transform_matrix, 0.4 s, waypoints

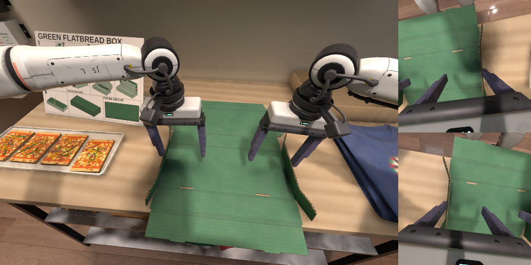R 457 -167 69, 1 9 -100, 1 100 9, 108. L 460 83 69, 0 -8 -100, 1 100 -8, 108. Base. Head 5 45. Camera 151 7 458, 70 6 -71, 9 -100 0
right matrix: -1.000 0.012 0.006 0.457 0.013 0.996 0.088 -0.167 -0.005 0.088 -0.996 0.069; gripper: 0.108
left matrix: -1.000 0.012 0.003 0.460 0.011 0.996 -0.083 0.083 -0.003 -0.083 -0.997 0.069; gripper: 0.108
base: 0.000 0.000 0.000
head: 0.088 0.787

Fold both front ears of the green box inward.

right matrix: -1.000 0.012 0.004 0.456 0.012 0.999 0.051 -0.191 -0.004 0.052 -0.999 0.068
left matrix: -1.000 0.011 0.000 0.460 0.011 0.998 -0.057 0.106 -0.001 -0.057 -0.998 0.068
